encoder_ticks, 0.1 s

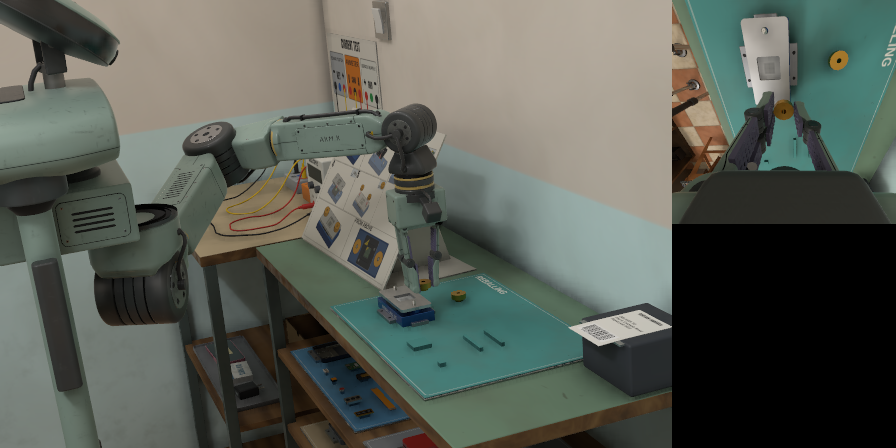R joints -64 107 79 109 -110 -95 -136, 674 49 81, 0 0 -100, 100 -4 0, 25. Torso joints 574. Camera 111 -1446 638, 26 92 -27, 95 -30 -11
1324,3264,2942,3288,802,968,504,25,574

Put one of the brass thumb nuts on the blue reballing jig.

1302,3273,2949,3316,794,987,364,21,574
